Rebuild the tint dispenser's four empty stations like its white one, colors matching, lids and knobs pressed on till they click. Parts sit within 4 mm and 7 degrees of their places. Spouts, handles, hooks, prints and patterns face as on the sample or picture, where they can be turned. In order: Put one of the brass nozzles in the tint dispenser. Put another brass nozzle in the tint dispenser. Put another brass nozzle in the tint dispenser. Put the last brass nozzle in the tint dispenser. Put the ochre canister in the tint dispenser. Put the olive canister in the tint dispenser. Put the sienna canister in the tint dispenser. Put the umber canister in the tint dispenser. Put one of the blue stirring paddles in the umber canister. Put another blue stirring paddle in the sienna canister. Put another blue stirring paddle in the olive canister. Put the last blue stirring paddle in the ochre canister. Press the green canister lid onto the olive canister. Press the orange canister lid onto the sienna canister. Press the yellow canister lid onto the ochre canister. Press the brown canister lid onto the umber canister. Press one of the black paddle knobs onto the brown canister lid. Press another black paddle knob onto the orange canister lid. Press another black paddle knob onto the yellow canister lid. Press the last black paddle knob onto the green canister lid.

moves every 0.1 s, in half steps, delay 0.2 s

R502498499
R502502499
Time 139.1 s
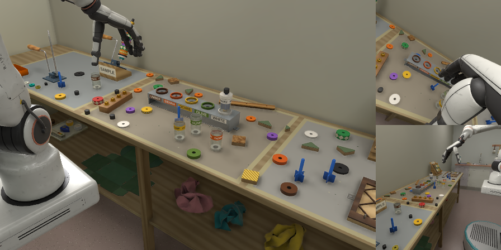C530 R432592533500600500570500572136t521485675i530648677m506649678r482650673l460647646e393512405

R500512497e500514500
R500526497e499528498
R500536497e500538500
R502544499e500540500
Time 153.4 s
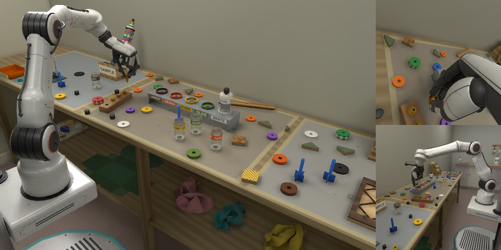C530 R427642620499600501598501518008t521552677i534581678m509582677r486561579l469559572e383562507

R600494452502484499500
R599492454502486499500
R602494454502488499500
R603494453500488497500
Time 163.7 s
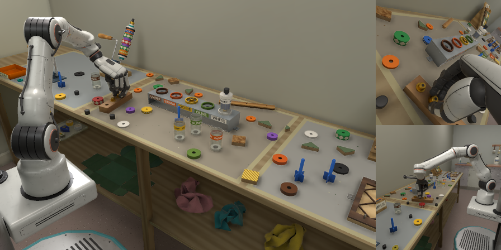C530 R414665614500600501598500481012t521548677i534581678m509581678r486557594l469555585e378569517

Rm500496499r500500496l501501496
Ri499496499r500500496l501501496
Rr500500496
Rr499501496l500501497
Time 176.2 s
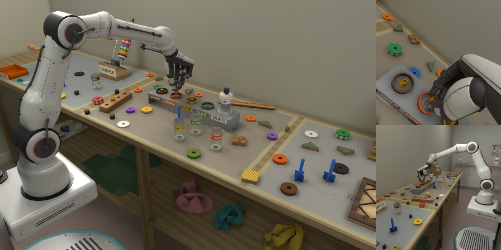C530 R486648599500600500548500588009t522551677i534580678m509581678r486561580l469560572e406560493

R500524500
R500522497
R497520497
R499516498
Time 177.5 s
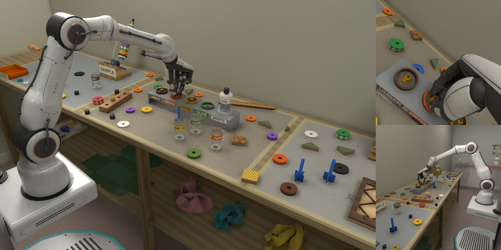C530 R485656599500600500548500588009t522551677i534581678m509581678r486561580l469560572e407562495

Rt500496500i500504500m500505500r500499502l500499502
R499500498t500495500i500504500r500499502
Rt500495500r500499502l500499502
Rt500495500m500502500r500499502l501499502
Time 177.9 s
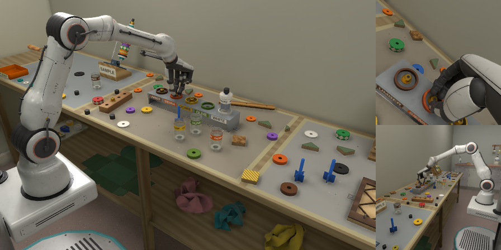C530 R486656599500600500548499588014t522550676i534584678m509585678r486561581l468559574e407562495

Rt500495501
Rt500494502i500502501
Rt500494502i500503501m500502501
hold
R497498497t500490502i501507501m500505501r500499502l500499502
R496482498500496500500t500488502i501509501m500506501r500499503l501498505
R487466497500490500500t500487501i501509501m500506500l501498506
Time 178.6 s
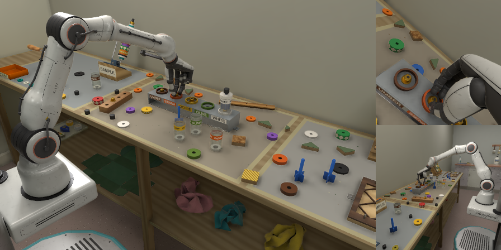C530 R486656599500600501548499588017t522548676i533585678m509587678r486559584l469558576e407562495

R460462499500484500500t500496500i500502500m500501499r500500503l501499506
R432468501500478500500t500503499i499498499m500499499r500500503l500500503
R411480505500478500500t500505500m500498500l500500502
R403486504501482502500t500504499i500498500r499500503l501500501
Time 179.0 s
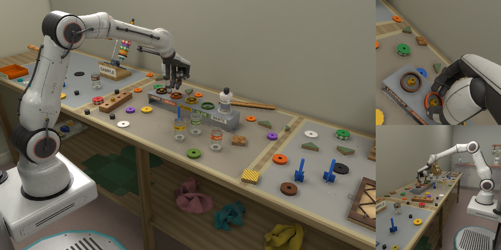C530 R480650599501600500540499592035t521537677i534593678m509593678r486558588l470556583e405560493

R397492503501486502500r499500503l501500501
R399494505498488501500
R399496505498488501500r500499502
R397496503500488503500
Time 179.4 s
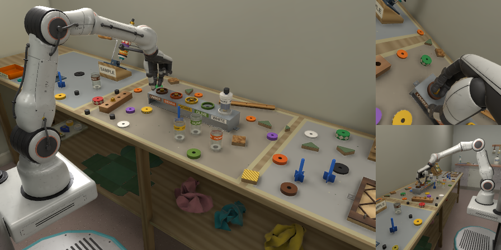C530 R458647601501600501528499596028t522542676i534591678m509591678r486558591l470556584e396556487

R399498502500488503500r500499502
R397500503501488502500
R400504504501486502500r500500501
R400508504500484503500
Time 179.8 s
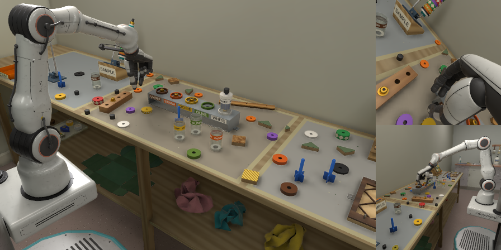C530 R439647602501600501520499598027t522542676i534590678m509591678r486557593l470556584e388553482

R403516504500480503500
R410524503500478503500
R439530501500484503500
R469530500501492502500
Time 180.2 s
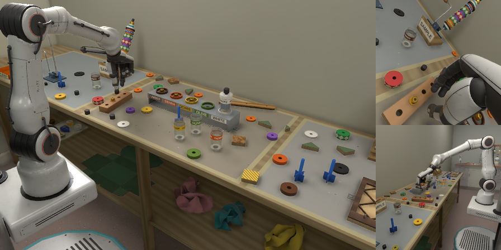C530 R417650603501600501508499600027t522542676i534590678m509591678r486557594l470556584e384552478

R489518499
hold
hold
hold
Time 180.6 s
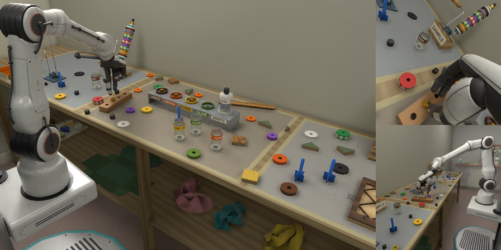C530 R408655604501600501500499600027t522542676i534590678m509591678r486557594l470556584e383552479

hold
hold
R503500497
hold
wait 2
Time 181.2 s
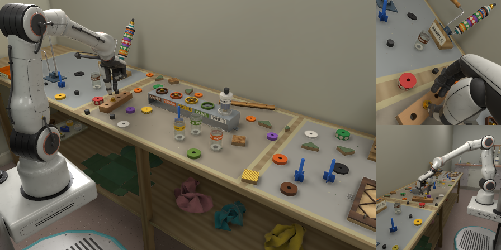C530 R408656604500600501500499600027t522542676i534590678m509591678r486557594l470556584e383552480

R500514497
R502532496500498500500
R502538496
R502532499500500500500
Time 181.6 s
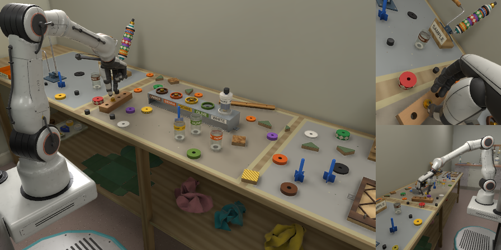C530 R408658604500600501500499600027t522542676i534590678m509591678r486557594l470556584e383552480

R502524499
R500516497
R500506497
hold
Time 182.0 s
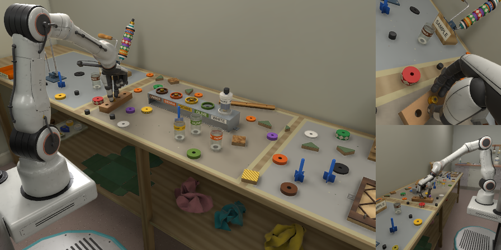C530 R408665604500600500500500600027t522542676i534590678m509591678r486557594l470556584e384553483

hold
Rt500504501i500494500m500495500
hold
R499498498t500504500i500494500m500494500
Rt500506500i500494500m500494500
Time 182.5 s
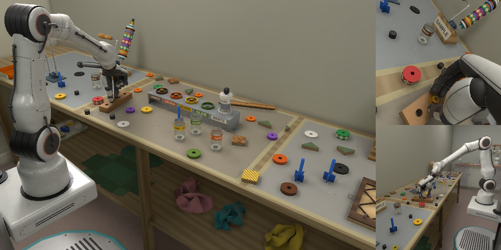C530 R408666604500600501500499600023t522544677i534588678m509588678r486557594l470556584e385553484

Rt500506500i500494500m500495500
Ri500494500m500494500
Rt499500499i500494499m500500499
Rt499504499i499498500m500497499
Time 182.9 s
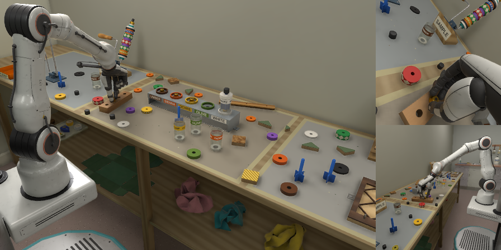C530 R408665604500600501500499600012t522549677i534580678m509583679r486557594l470556584e385553484

Rt500509498i499498499m500496498r500500499l500500499
Rt501513497i499497499m500494498r500500496l501500496
Ri499496498
Rr500500496l501501496
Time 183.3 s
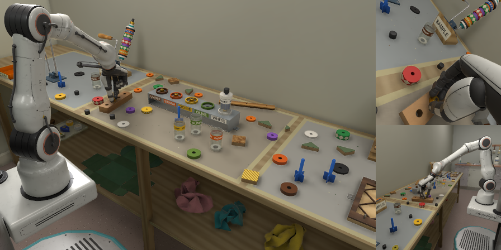C530 R408665604500600501500499600009t521550677i534578678m509582678r486557593l470556584e385553484

Rr500500496l501501496
Rt501511497r500501496
Rr500501496l500501497
Rr500501496l500501497
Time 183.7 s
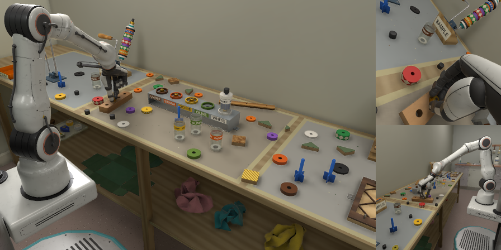C530 R408665604500600501500499600009t521550677i534578678m509582678r486557588l470557579e385553484

hold
Rr500501496l500501497
hold
hold
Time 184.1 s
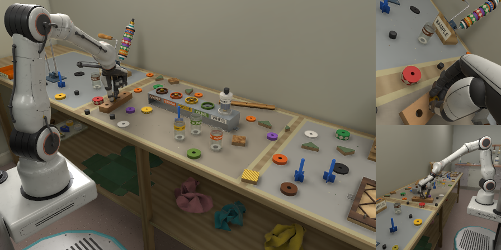C530 R408665604500600501500499600009t521550677i534578678m509582678r486558583l470558575e385553484

Rt502511497r499502498l500501498
hold
hold
hold
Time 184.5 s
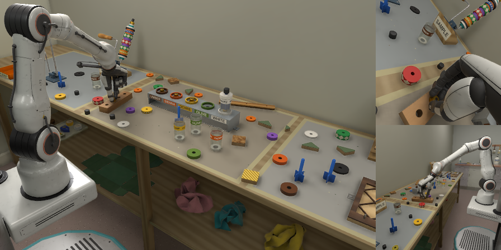C530 R408665604500600501500499600009t522550677i534578678m509582678r486559580l469559572e385553484

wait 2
R500480497
R503462497
R510450497500502500500i499495498r500501499
R519454492t501510497
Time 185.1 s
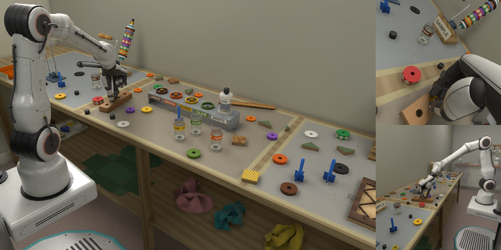C530 R408664604500600500500500600009t522550677i534578678m509582678r486560580l469559572e384553483

R548460487500504500500t501511496
R578468478500504500500t501513496m500493497
R595474472500504500500t501514496i498494498
R600478471
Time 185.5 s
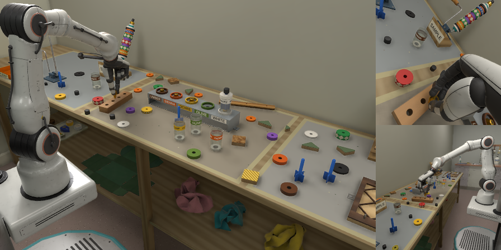C530 R411656603500600501501499600008t522551677i534578678m509582678r486561579l469559572e384552479

R600482471500502500500
R600484471500502500500
R600486471
R600486471499504498500
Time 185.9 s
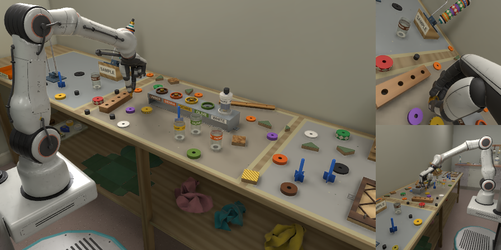C530 R435650596500600501504499600008t522551677i534578678m509582678r486561579l469559572e388553479

R601486472
R600486471499502498500
R601486469499504498500
R600486471
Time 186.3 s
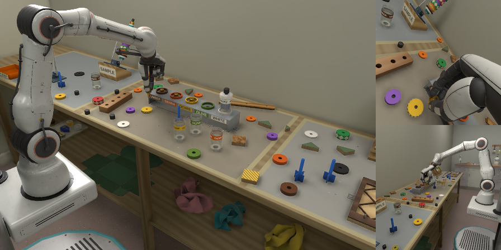C530 R456647590500600501505499600008t522551677i534578678m509582678r486561579l469559572e395554482

R598488472
R600490471500502500500
R598490472500504500500
R600490471
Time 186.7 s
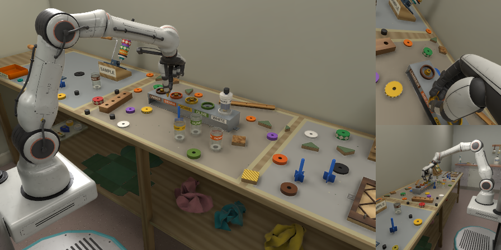C530 R479645584500600500507500600008t522551677i534578678m509582678r486561579l469559572e405558486

R597494470500502497500
R598498472500504497500
R598506472
R591512473500504500500
